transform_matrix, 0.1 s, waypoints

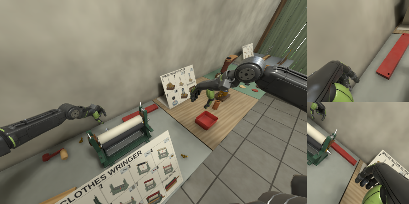R 437 -333 338, 1 0 -100, 91 42 1, 50, tips 15 14 124, 21 79 126, 4 79 125, -13 80 122, -28 82 109. L 642 171 142, -1 -30 -95, -98 18 -4, 29, tips 15 -17 124, 15 -77 125, 6 -44 74, -10 -40 66, -21 -39 60. Base. Head -14 40. Camera 106 -22 670, 75 -19 -64, -25 -97 0
right matrix: -0.416 0.909 0.008 0.437 0.910 0.416 0.004 -0.333 0.001 0.009 -1.000 0.338; gripper: 0.050; thumb: 0.015 0.014 0.124; index: 0.021 0.079 0.126; middle: 0.004 0.079 0.125; ring: -0.013 0.080 0.122; little: -0.028 0.082 0.109
left matrix: -0.186 -0.983 -0.014 0.642 -0.937 0.181 -0.298 0.171 0.295 -0.042 -0.955 0.142; gripper: 0.029; thumb: 0.015 -0.017 0.124; index: 0.015 -0.077 0.125; middle: 0.006 -0.044 0.074; ring: -0.010 -0.040 0.066; little: -0.021 -0.039 0.060
base: 0.000 0.000 0.000
head: -0.250 0.690

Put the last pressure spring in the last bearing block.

right matrix: -0.416 0.909 0.008 0.437 0.909 0.416 0.005 -0.333 0.001 0.009 -1.000 0.338; gripper: 0.051; index: 0.021 0.080 0.126
left matrix: -0.109 -0.993 -0.040 0.640 -0.932 0.116 -0.344 0.180 0.346 0.000 -0.938 0.090; index: 0.014 -0.076 0.125; little: -0.021 -0.039 0.059
base: 0.001 0.000 -0.001
